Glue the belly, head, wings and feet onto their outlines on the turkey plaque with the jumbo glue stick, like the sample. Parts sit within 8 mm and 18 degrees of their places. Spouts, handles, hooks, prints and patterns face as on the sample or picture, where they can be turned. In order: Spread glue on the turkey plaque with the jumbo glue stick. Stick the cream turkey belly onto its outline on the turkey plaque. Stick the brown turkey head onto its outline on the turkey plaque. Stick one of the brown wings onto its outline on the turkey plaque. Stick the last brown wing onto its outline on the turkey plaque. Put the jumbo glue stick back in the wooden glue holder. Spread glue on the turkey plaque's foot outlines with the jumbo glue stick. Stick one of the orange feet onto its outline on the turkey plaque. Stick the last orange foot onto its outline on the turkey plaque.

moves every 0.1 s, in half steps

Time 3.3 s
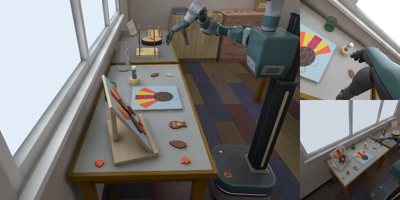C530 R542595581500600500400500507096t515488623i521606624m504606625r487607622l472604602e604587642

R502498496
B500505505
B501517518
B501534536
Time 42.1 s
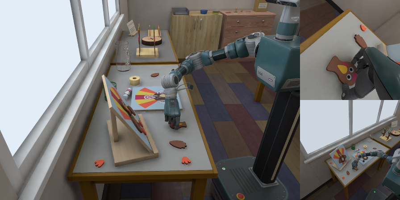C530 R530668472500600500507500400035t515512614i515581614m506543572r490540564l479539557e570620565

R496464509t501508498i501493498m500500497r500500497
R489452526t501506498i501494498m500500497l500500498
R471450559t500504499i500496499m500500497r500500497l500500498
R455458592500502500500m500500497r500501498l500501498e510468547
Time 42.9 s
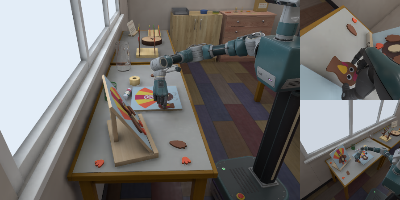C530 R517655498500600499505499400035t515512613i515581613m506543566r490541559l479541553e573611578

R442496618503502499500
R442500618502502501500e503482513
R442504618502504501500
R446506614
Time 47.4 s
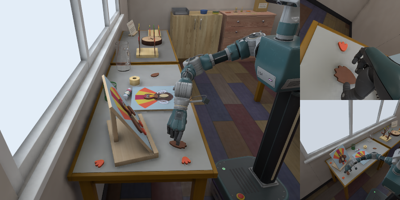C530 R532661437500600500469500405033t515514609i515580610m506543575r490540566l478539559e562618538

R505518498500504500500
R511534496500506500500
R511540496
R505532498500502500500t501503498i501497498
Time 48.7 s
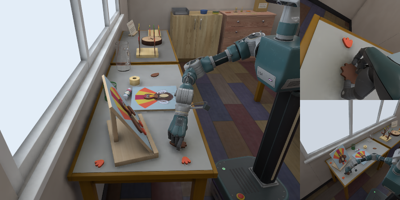C530 R533668436500600500466500406025t516519607i516575607m506544571r490540563l479539556e564621538

R497454530m500500497l500500498
R491452567m500500497r500500497l500500498
R487460603
R483472625t500507498m500500497r500501497l500501498
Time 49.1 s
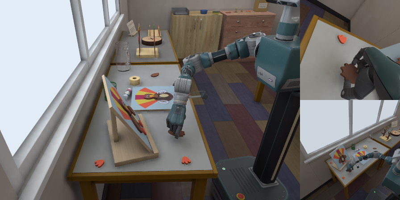C530 R531659449500600500466499406025t517519607i516575607m506544567r490540559l479539554e563617550

R483482630
R484490628501502498500m500500497l500501498
R484490628m500501498r499501498e540478600
R484494628e544474595
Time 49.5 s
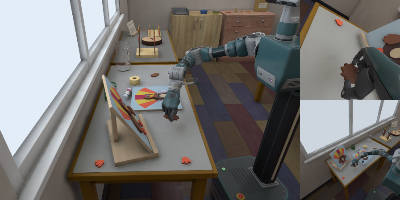C530 R528657475500600499465499406025t516519607i516575607m506544564r490541557l479541552e570613572

R483496630
R483500630m500501499r500502499l500501499
R483502630
R481504629
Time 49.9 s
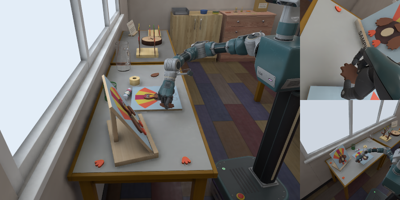C530 R524656502500600499465499406026t516519607i516575607m506545563r490543556l478542551e581609589

R484508624
R487514598502502501500
R492518570
R497514534
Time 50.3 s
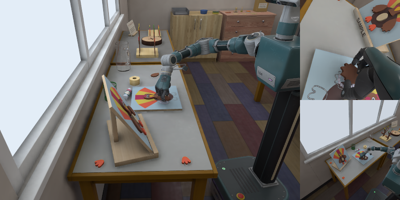C530 R521659523500600500464499407026t516519607i516575607m506545563r490543556l478542551e590607598

hold
hold
hold
hold
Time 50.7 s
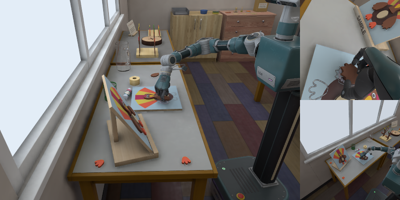C530 R520660524500600500464500407026t516519607i516575607m506545563r490543556l478542550e590607598

R502516496
R502532496e495504496
R502538496e496510494
R501526498500500500500e501506498
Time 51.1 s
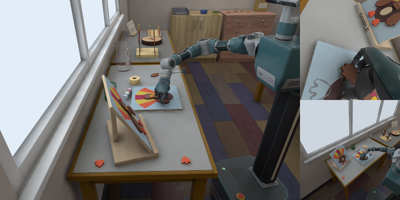C530 R520665524500600500464500407026t516519607i516575607m506545563r490543556l478542550e590608597

R504514497
Rt500505499i501495499
R503504499t500502500i500498500
R503500499t500499500i500500501
R503496499t500498501i500501500
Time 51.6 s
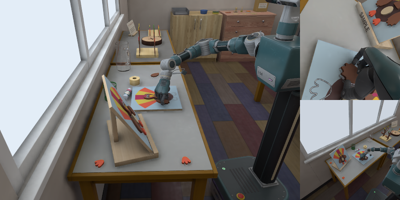C530 R520666524500600500464500407027t516518606i516576608m506545563r490543556l478542550e590608597

R503490499t499498501i500501500
R503478499t500497502i500502500
R501466503500502500500t500498501
R499464520500512500500t499497502i499503502m500499504r500498504l500499503
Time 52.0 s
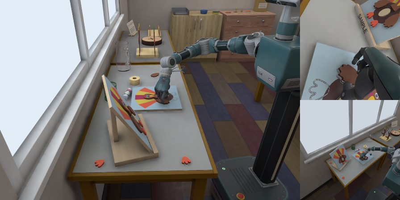C530 R520661524500600500463500407031t516515608i516578608m506545563r490543556l478542551e590607598

R496470545500526500500t499498501m500498507
R492480581500548500500m500498507r500498507l501498506
R486486609500564500500m500500506l501499503
R484490624502572501500m500500505r500500504
